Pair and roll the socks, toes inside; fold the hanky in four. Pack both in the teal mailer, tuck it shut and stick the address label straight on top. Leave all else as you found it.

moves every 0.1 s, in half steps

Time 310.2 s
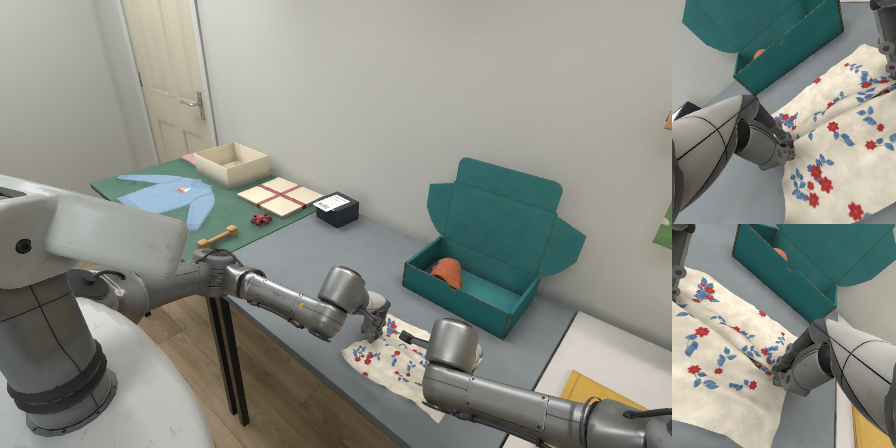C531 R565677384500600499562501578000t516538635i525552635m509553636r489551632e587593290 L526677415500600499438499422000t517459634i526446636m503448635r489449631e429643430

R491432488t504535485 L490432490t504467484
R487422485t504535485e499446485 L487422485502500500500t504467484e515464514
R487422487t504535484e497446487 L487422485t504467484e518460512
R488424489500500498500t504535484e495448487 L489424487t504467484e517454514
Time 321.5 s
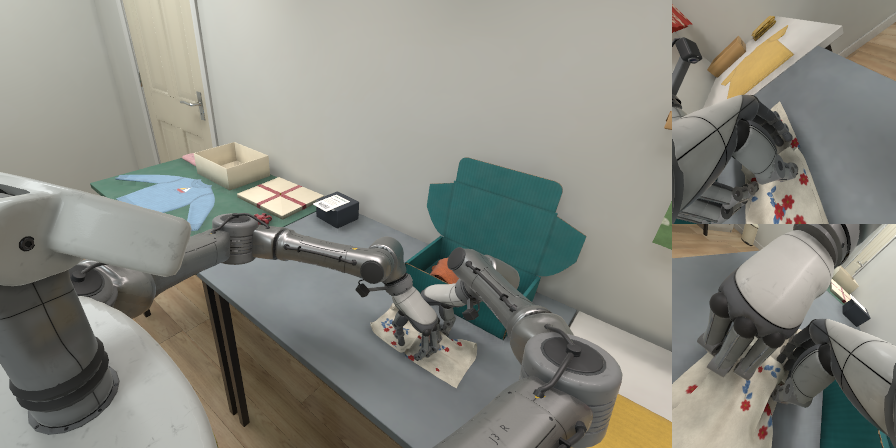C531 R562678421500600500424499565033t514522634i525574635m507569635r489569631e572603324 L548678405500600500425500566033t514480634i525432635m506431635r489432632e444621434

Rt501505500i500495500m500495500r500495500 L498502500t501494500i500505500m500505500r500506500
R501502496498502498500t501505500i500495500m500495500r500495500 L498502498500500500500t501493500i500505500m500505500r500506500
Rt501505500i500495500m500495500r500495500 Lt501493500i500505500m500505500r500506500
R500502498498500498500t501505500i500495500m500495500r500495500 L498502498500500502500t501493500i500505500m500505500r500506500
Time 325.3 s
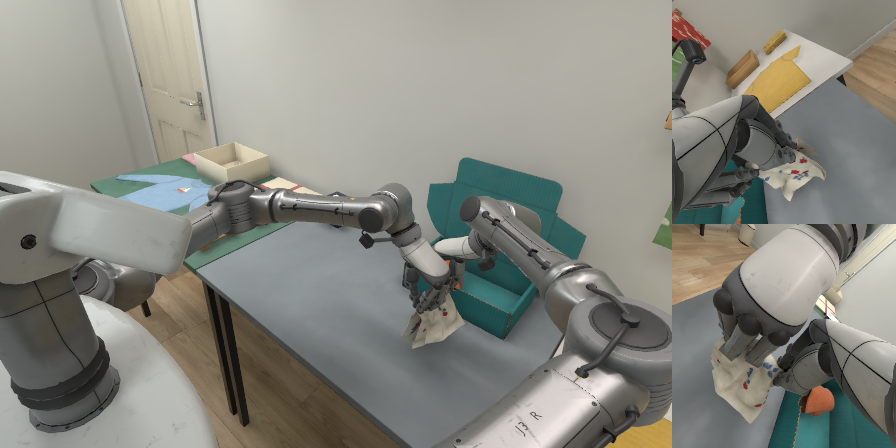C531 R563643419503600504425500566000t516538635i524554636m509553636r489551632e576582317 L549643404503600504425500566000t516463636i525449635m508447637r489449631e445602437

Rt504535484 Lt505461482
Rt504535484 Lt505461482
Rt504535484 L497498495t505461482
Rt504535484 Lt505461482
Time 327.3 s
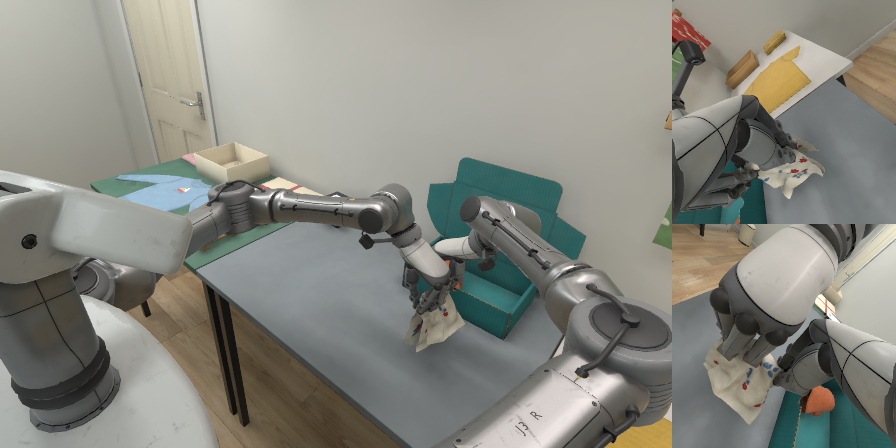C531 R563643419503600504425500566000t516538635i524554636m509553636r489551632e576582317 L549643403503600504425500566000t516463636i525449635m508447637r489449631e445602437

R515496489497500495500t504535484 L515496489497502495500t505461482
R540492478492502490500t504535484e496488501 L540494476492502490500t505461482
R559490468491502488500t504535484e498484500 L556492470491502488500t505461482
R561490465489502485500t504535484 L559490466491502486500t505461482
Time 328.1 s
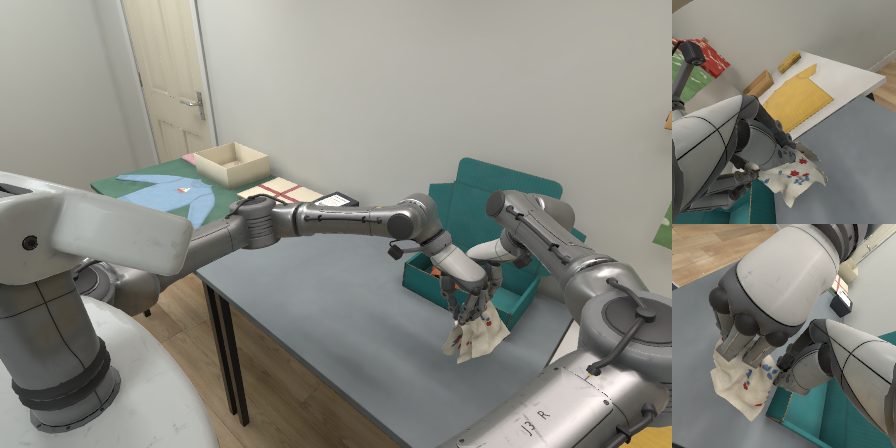C531 R582641410517598493427517566000t516538635i524554636m509553636r489551632e576577313 L568641394517598493428517567000t516463636i525449635m508446637r489449631e458608429

R559492466489502485500t504535484e494490507 L559492468489502485500t505461483m497512493
R559490468489502485500t504535484 L559490466491502486500t505461483
R559490468489504485500t504535484 L559490468491502484500t505461482e545512463
R557490468489504485500t504535484 L557492468489502483500t505462483e543510463
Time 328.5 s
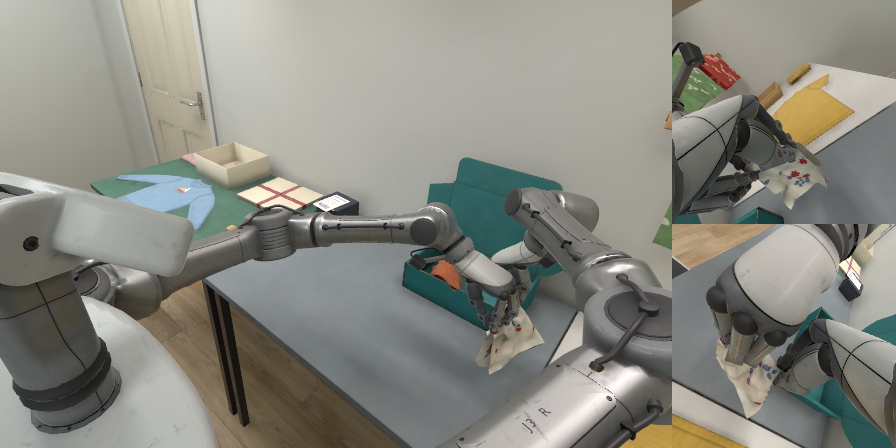C531 R597639402528595484431531566000t516539635i524554636m509553636r489551632e576575313 L583639386527595484432531566000t516462636i525448635m502448636r488450631e467611422

R557490468489502485500t504535484 L559492468489502485500t505462483e545514455
R557490468489502485500t504535484 L559492468489500485500t505462483e548516452
R540494476492502488500t504535484 L541494474492500488500t505462483
R517496489t504535484 Lt505463483
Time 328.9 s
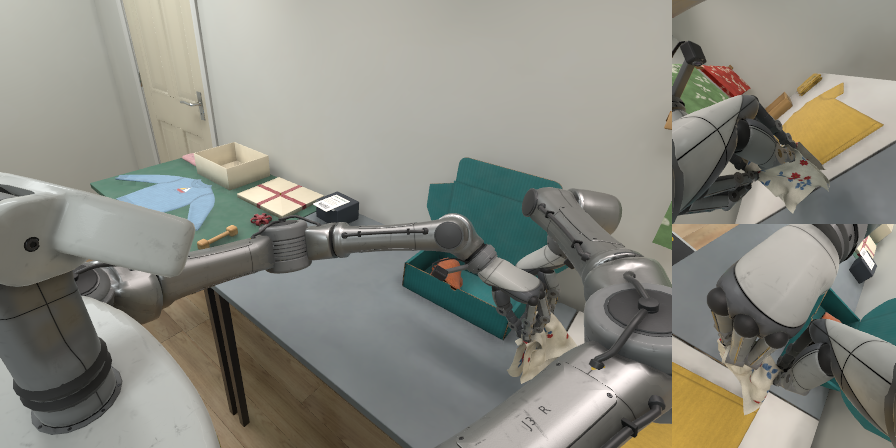C531 R609638396535591478436541565000t516539635i524554636m509553636r489551632e576574313 L595638380535591477436541565000t516462636i525448635m502448636r488450631e475613415

Rt504535484 Lt505463483
Rt504535484 Lt505463483
Rt504535484 Lt505463483
Rt504535484 Lt505463483
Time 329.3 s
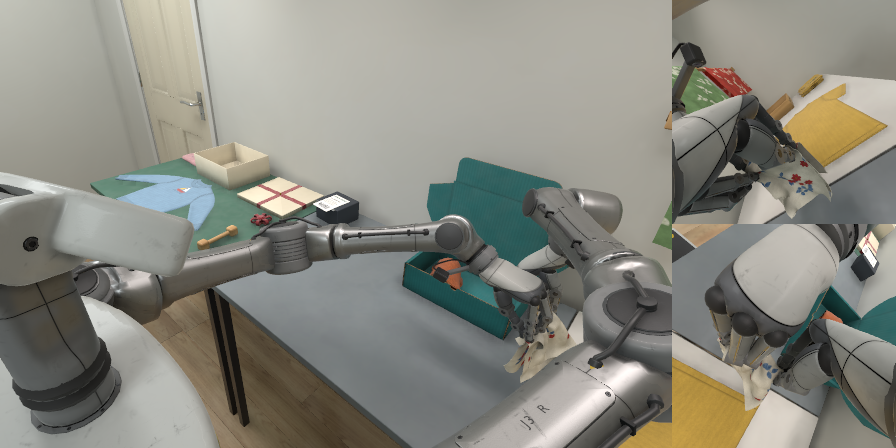C531 R609638396536590477436542565000t517539635i524554636m509553636r489551632e576574313 L595638380537590477436542564000t516462635i525448635m502448636r488450631e475614414

Rt504535484 Lt505463483
Rt504535484 L496498501t505463483
Rt504535484 Lt505463483
Rt504535484 Lt505463483
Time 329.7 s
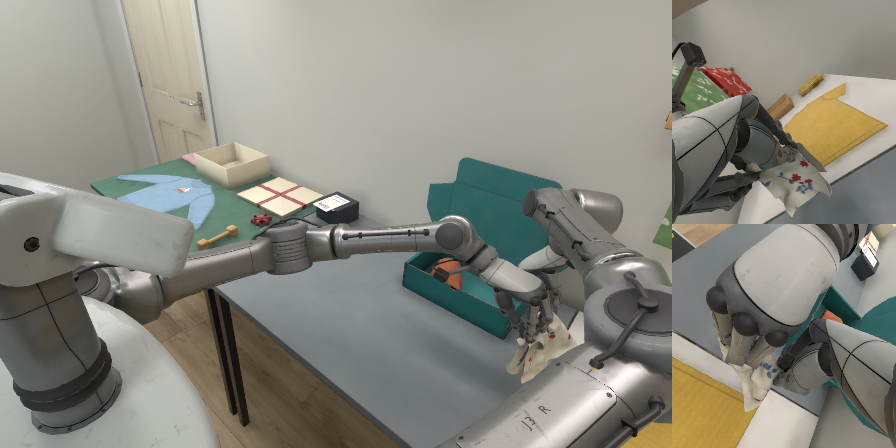C531 R610638396536590477436542565000t517539635i524554636m509553636r489551632e576574313 L595638380537590477436542564000t516462635i525448635m502448636r488450631e475614414

Rt504535484 Lt505463483
Rt504535484 Lt505463483
Rt504535484 Lt505463483
Rt504535484 L496496499t505463483
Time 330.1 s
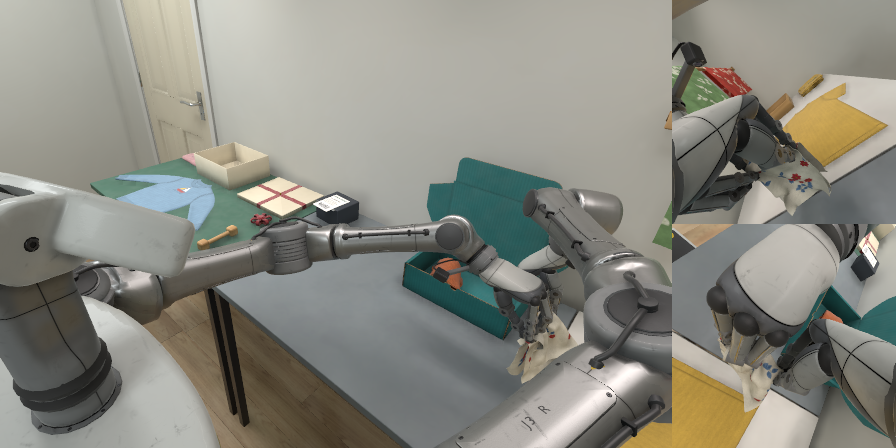C531 R610638396536590477436542565000t517539635i524554636m509553636r489551632e576574313 L595638380537590477436542564000t516462635i525448635m502448636r488450631e475614414

Rt504535484 Lt505463483
Rt504535484 Lt505463483
Rt504535484 Lt505463483 B503501500
Rt504535484 Lt505463483 B510502500
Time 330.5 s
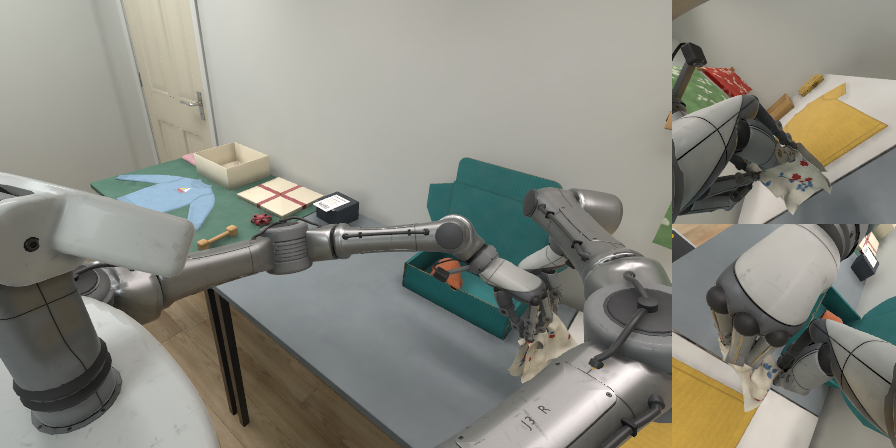C531 R610638396536590477436542565000t517539635i524554636m509553636r489551632e576574313 L595638380537590477436542564000t516462635i525448635m502448636r488450631e475614415

R498498502498500500500t504535484 Lt505463483 B520504499
R499502504t504535484 Lt505463483 B529506499
Rt504535484 Lt505463483 B537507499
Rt504535484 Lt505463483 B542508499
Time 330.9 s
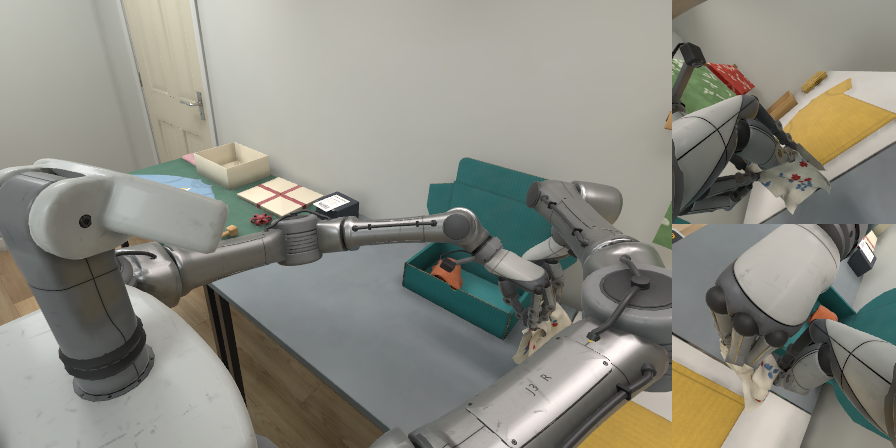C531 R615638403536590477436542565000t517539635i524554636m509553636r489551632e582574323 L600638387537590477436542565000t516462635i525448635m502448636r488450631e482614424

Rt504535484 Lt505463483 B545509499
Rt504535484 Lt505463483 B545509499
Rt504535484 Lt505463483 B543508499
Rt504535484 Lt505463483 B539508499
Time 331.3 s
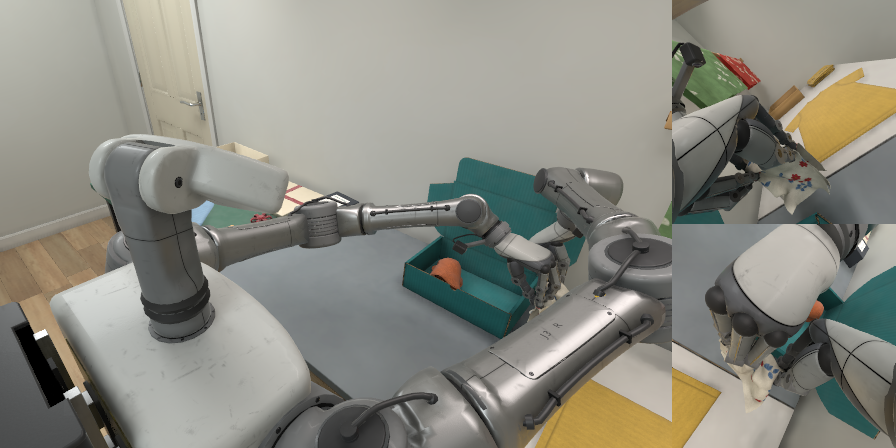C531 R626638420536590476437542565000t517539635i524554636m509553636r489551632e592574338 L611638405536590477437542565000t516462635i525448635m502448636r488450631e492613440

Rt504535484 Lt505463483 B534507500
Rt504535484 Lt505463483 B526505500
Rt504535484 Lt505463483 B516503500
Rt504535484 Lt505463483
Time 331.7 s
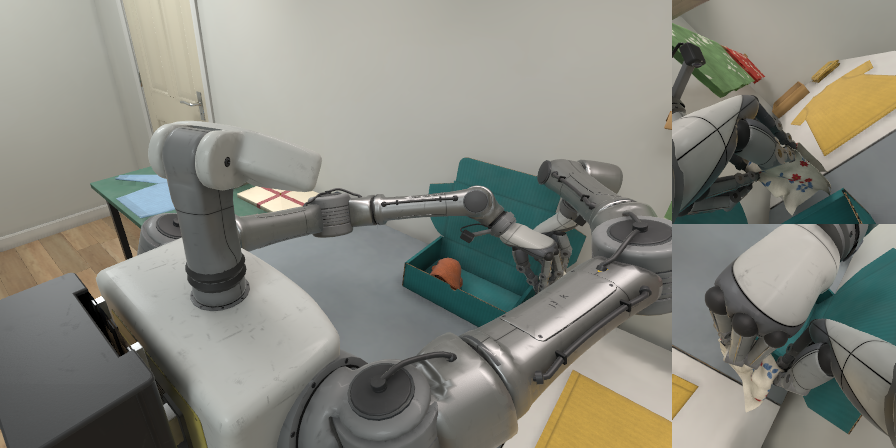C531 R632638430536590476437543565000t517539635i524554636m509553636r489551632e598573347 L617638414536590477437542565000t516462635i525448635m502448636r488450631e498613450

Rt504535484 Lt505463483
Rt504535484 L495496497t505463483
Rt504535484 Lt505463483
Rt504535484 Lt505463483
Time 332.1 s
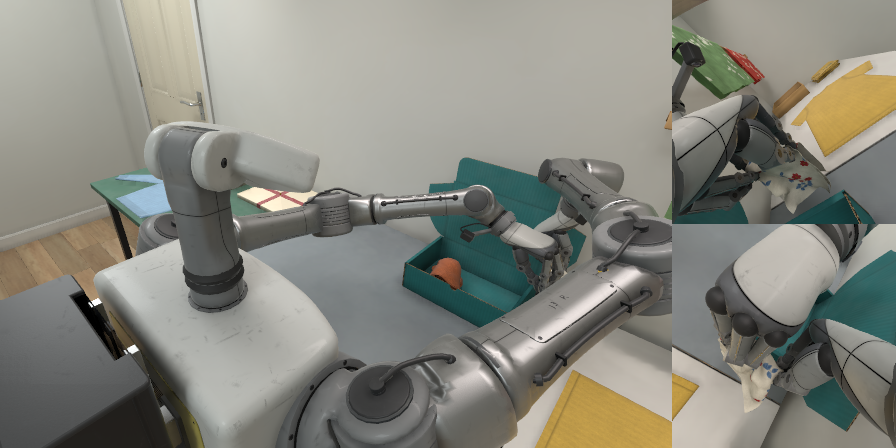C531 R632638429536590477437542565000t516539635i524554636m509553636r489551632e598574347 L617638414537590477437542565000t516462635i525448635m502448636r488450631e498613450

Rt504535484 Lt505463483
Rt504535484 Lt505463483
Rt504535484 Lt505463483
Rt504535484 Lt505463483
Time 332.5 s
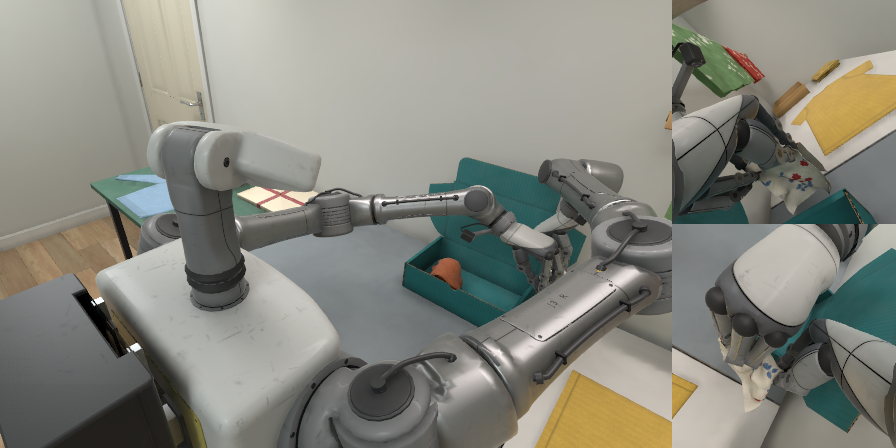C531 R632638430536590476437542565000t517539635i524554636m509553636r489551632e598574348 L618638414536590477437542565000t516462635i525448635m502448636r488450631e498614450

Rt504535484 Lt505463483
Rt504535484 Lt505463483
Rt504535484 Lt505463483
Rt504535484 Lt505463483
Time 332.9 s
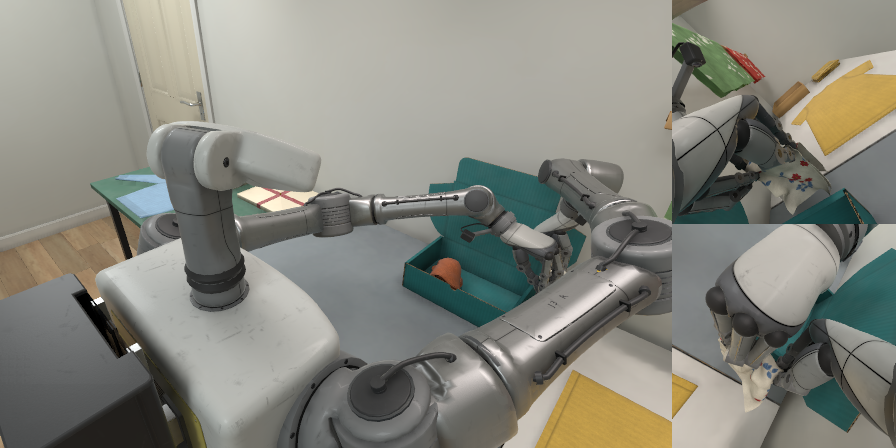C531 R632638430536590476437542565000t517539635i524554636m509553636r489551632e598574348 L618638414536590477437542565000t516462635i525448635m502448636r488450631e498614450

Rt504535484 Lt505463483
Rt504535484 Lt505463483
R499506506503500497500t504535484 L499508506502500498500t505463483
R501522515506500493500t504535484 L502522517505500495500t505463483
R497532522508500494500t504535484 L499530524508500494500t505463483
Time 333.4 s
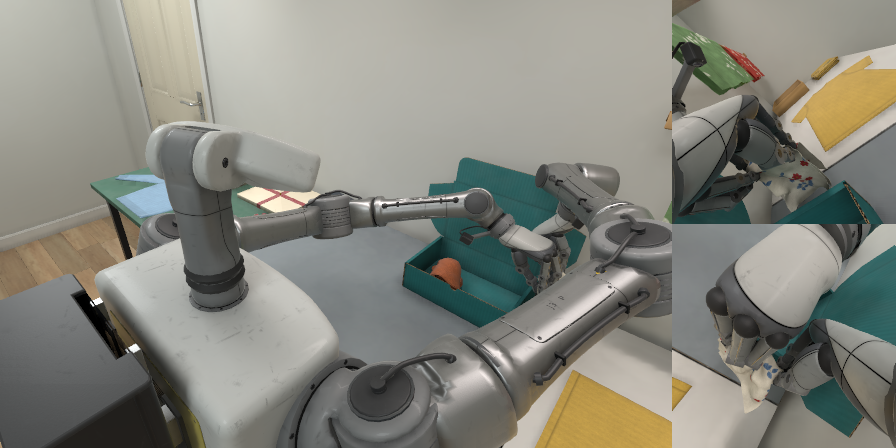C531 R633640431538590478438542566000t517539635i524554636m509553636r489551632e598575348 L618640416538590478437542566000t516462635i525448635m502448636r488450631e498615449

R490530524507500495500t504535484 L492530527506500493500t505463483
R482524527505500497500t504535484 L481524528503500495500t505463483
R473520529503500497500t504535484 L472520531t505463483
R467520529t504535484 L467518529t505463483
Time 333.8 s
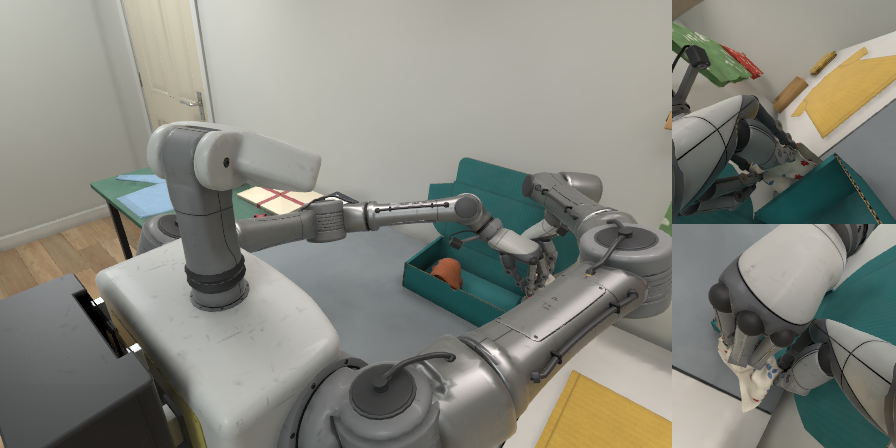C531 R629647438540589481439542567000t517539635i524554636m509553636r489551632e597578351 L615647423541589481439542567000t516462635i525448635m502448636r488450631e494619452

R465520529t504535484 L465520529t505463483
R465520527502498500500t504535484e484516533 L465520529502500502500t505463483
R465522527505498505500t504535484e485518529 L467522527505500505500t505463483
R469522526508498508500t504535484 L467522525508498508500t505463483
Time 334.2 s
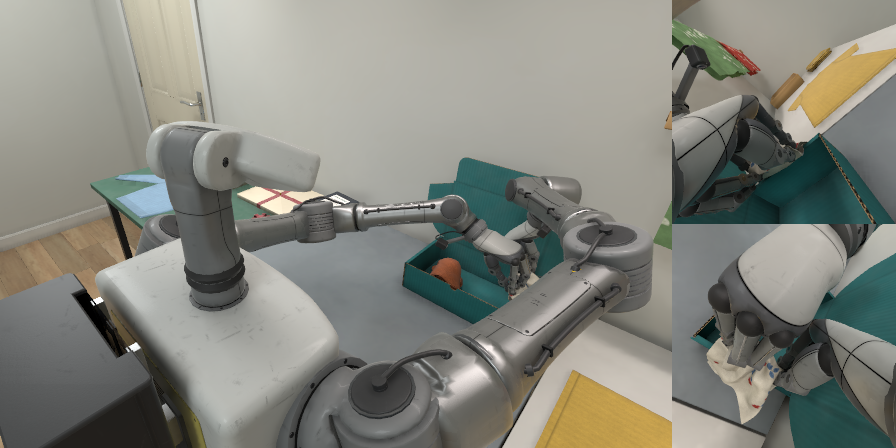C531 R623651444539591483437539567000t516539635i524554636m509553636r489551632e595580355 L608651429539591483438539568000t516462635i525448635m502448636r488450631e488622456

R470524524508498508500t504535484 L470524524508498508500t505463483
R472524522508498508500t504535484 L472524524508498510500t505463483e487492511
R472526522508498508500t504535484 L472526522508498510500t505463483
R473528520510498509500t504535484 L472526522508498510500t505463483
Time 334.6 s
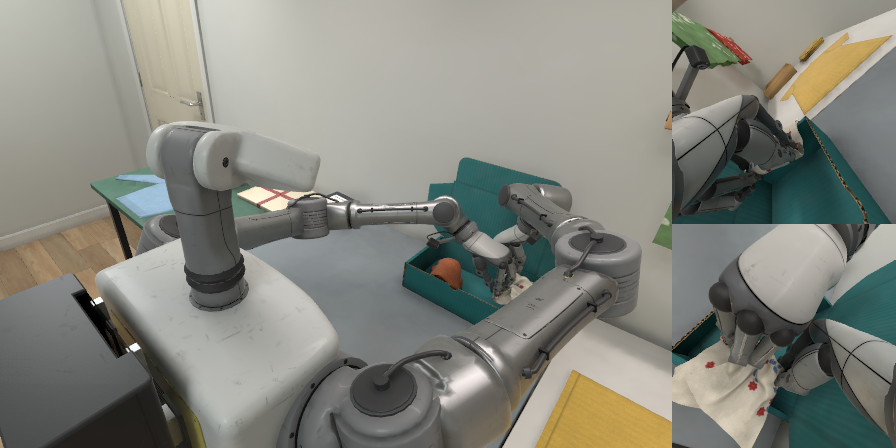C531 R617657450533594489434531568000t516539635i524554636m509553636r489551632e594585357 L603657434533594489434531568000t516462635i525448635m502448636r488450631e484621459

R475530519510498509500t504535484 L475530519508498510500t505463483
R483520512509498506500t504535484 L483520512506500508500t505463483
Rt504535484 L491508504505500503500t505463483
Rt504535484 L496500499t505463483
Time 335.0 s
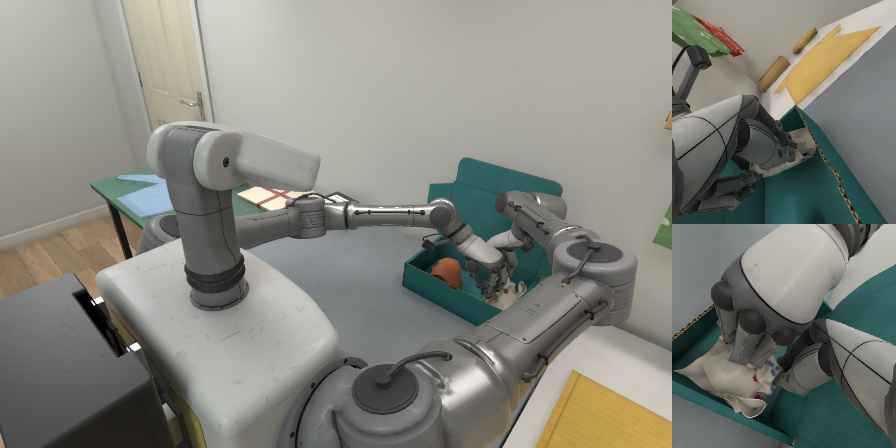C531 R614661452530595493433526569000t517539635i524554636m509553636r489551632e594589358 L600661437529595493433526569000t516462635i525448635m502448636r488450631e482622460

R497496497t504535484 Lt505463483
Rt504535484 Lt505463483
Rt504535484 Lt505463483
R498498498500500502500t504535484 Lt505463483
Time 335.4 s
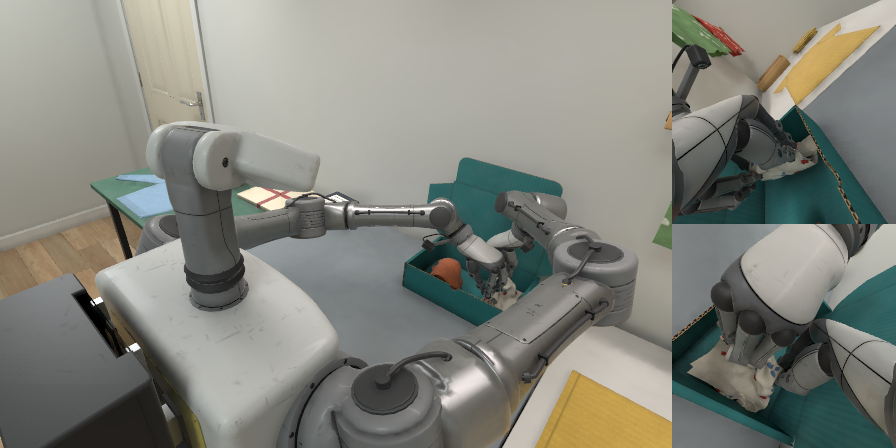C531 R614661452530595494432526569000t517539635i524554636m509553636r489551632e595589358 L600661437529595493433526569000t516462635i525448635m502448636r488450631e482622460

R493506503502500502500t504535484 L491504502502500502500t505463483
R485516511503500505500t504535484 L483516511503498505500t505463483
R478524515507498506500t504535484 L479524518505498505500t505463483
R476528517507498506500t504535484 L478528517507498506500t505463483
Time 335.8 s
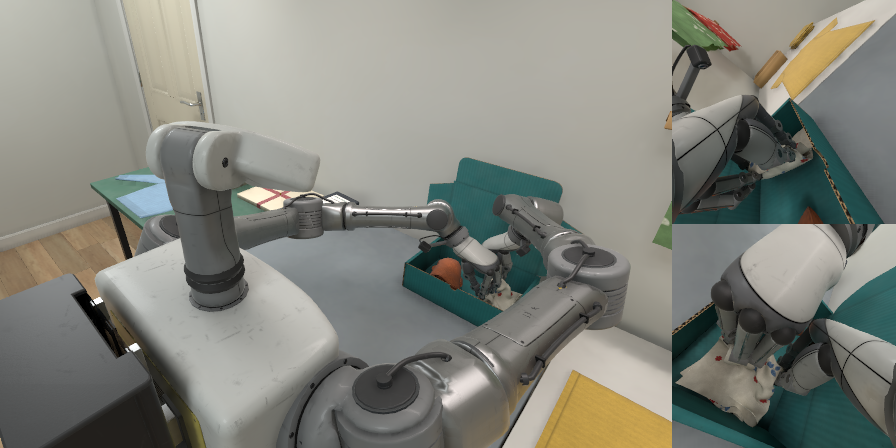C531 R611665455526596497431521569000t516539635i524554636m509553636r489551632e594592359 L597665440527596496431522569000t516462635i525448635m502448636r488450631e481622461

R478528515507498506500t504535484 L478526515508498508500t505463483
R480524514508498508500t504535484 L480524514508498508500t505463483
R483524512510498509500t504535484 L482524514508498508500t505463483
R485524511510498509500t504535484e489526512 L483526512508498510500t505463483
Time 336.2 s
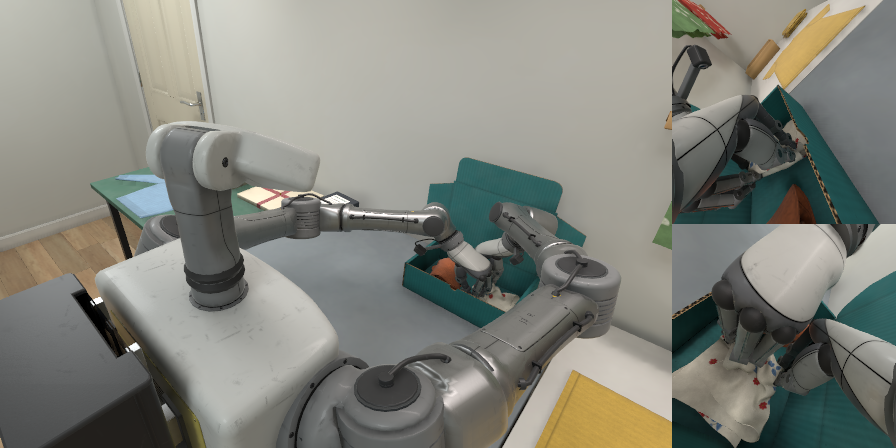C531 R608670458521598501429514569000t517539635i524554636m509553636r489551632e593598360 L594670443522598501429515569000t516462635i525448635m502448636r488450631e479623462

R483524511508498510500t504535484e485528513 L483524512510498510500t505463483
R483522511508498510500t504535484 L483522511510498510500t505463483
R486518507506498508500t504535484 L486516507506500508500t505463483
R494508501505500503500t504535484 L493506503503500503500t505463483
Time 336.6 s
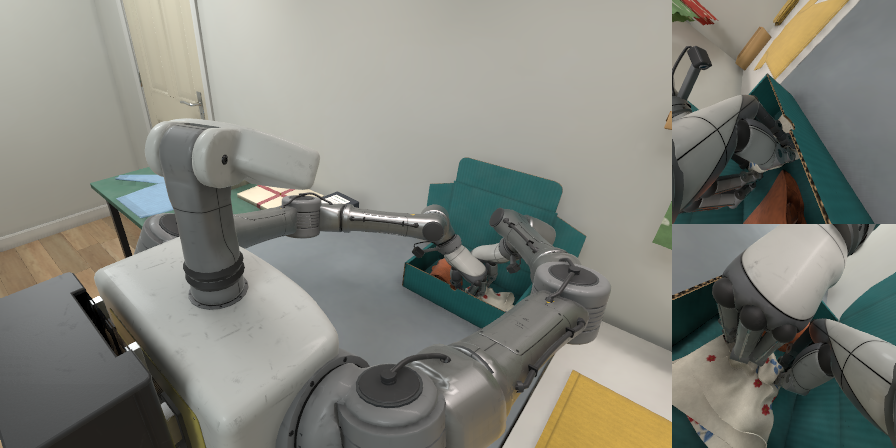C531 R605675461514599507428506569000t517539635i524554636m509553636r489551632e591603362 L590675446515599507428506569000t516462635i525448635m502448636r488450631e479622462

Rt504535484 Lt505463483
R498498498t504535484 Lt505463483
Rt504535484 Lt505463483
Rt504535484 L498500500t505463483
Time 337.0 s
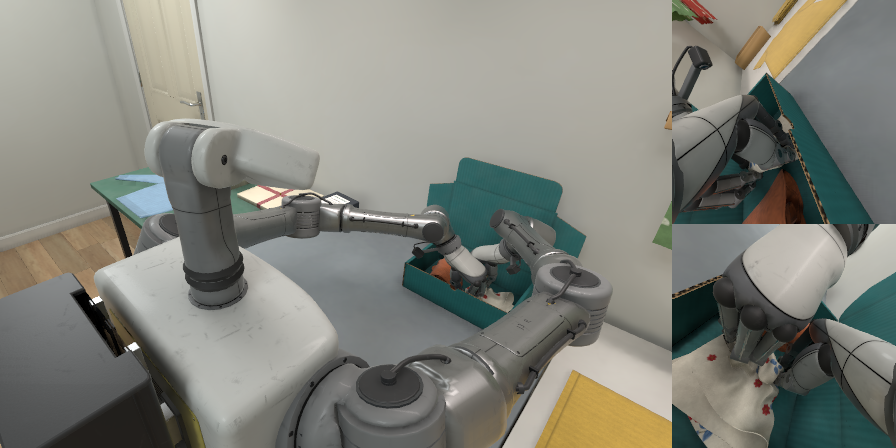C531 R605675461514599508428505569000t517539635i524554636m509553636r489551632e592603361 L590675446515599507428506569000t516462635i525448635m502448636r488450631e479622462

Rt504535484 Lt505463483
Rt504535484 Lt505463483
R499498496t503530487i497485493m497492495r500503500 L501498496t504469487i496513494m503507496r500495501
R501496496t501511495i500500499m498505499r500511501 L504496493t500491496i499495500m504491500r500481503
R501490494t498492499i501515501m499519500r500521500 L506490491t497514498i501472502m504473500r499469502
